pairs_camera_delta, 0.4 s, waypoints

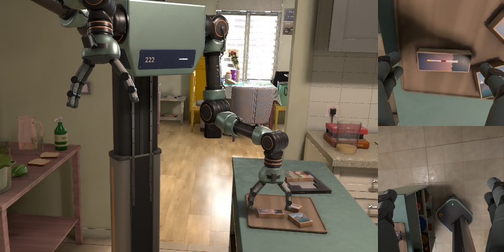R -200 -63 885, 6 99 -9, -99 7 13, 126, tips 0 -75 146, 12 74 147, -12 74 147. L 283 279 1342, -3 97 23, 100 3 -2, 114, tips 0 66 145, 12 -65 147, -12 -65 147. Base. Camera 619, 3 -97 -23

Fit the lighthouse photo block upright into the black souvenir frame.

R: position x=+0 y=+0 z=+0 rotation rx=-0.1 ry=+0.0 rz=+0.0 | L: position x=-2 y=+19 z=+5 thumb thumb_x=+0 thumb_y=+0 thumb_z=+0 index index_x=+0 index_y=+0 index_z=+0 middle middle_x=+0 middle_y=+0 middle_z=+0 | base forward=+0 left=+0 turn_left=+0.0
